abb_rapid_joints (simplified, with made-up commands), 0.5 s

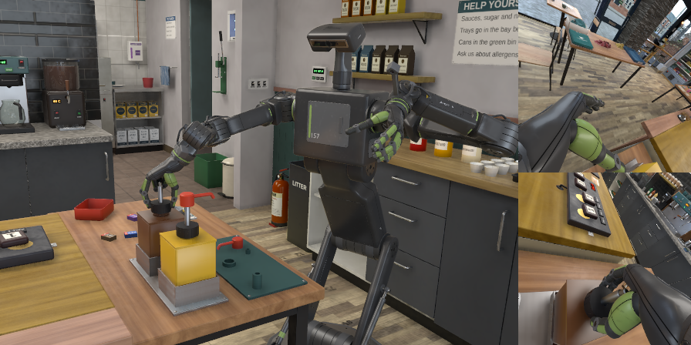R joints 76 17 -67 59 31 -98 87, 657 -201 188, 1 1 -100, 58 -81 0, 48, tips 15 14 124, 24 77 125, 6 77 125, -10 43 56, -22 42 51. L joints 48 84 -21 138 55 -77 141, 457 312 413, 73 -51 -45, -47 -86 21, 96, tips 15 12 123, 21 -106 124, 4 -106 125, -13 -107 122, -28 -104 102. Torso joints 466. Base. Camera 1509 837 613, -76 -61 -24, -63 78 2
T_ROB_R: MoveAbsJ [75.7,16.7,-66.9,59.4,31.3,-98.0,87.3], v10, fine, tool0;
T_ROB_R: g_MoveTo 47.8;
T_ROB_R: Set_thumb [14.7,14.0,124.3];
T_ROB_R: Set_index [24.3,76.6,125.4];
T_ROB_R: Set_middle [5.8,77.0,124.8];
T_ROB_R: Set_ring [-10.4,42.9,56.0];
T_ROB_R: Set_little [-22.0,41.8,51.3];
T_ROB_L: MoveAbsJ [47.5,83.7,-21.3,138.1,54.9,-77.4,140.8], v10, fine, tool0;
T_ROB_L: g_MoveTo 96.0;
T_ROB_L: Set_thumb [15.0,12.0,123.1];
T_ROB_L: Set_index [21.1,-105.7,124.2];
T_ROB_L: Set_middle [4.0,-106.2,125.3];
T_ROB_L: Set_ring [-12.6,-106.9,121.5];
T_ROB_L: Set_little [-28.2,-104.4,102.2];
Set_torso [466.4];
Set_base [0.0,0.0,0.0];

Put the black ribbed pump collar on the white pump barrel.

T_ROB_R: MoveAbsJ [81.1,0.5,-65.2,27.1,28.5,-103.3,103.8], v300, fine, tool0;
T_ROB_R: g_MoveTo 34.0;
T_ROB_R: Set_thumb [15.7,20.3,123.3];
T_ROB_R: Set_index [23.5,73.5,124.8];
T_ROB_R: Set_middle [5.4,73.2,124.1];
T_ROB_R: Set_ring [-10.8,42.7,55.6];
T_ROB_R: Set_little [-21.4,41.4,51.6];
T_ROB_L: MoveAbsJ [48.0,83.0,-21.3,138.0,55.0,-78.1,140.5], v10, fine, tool0;
Set_torso [465.4];
Set_base [-0.1,0.0,0.0];
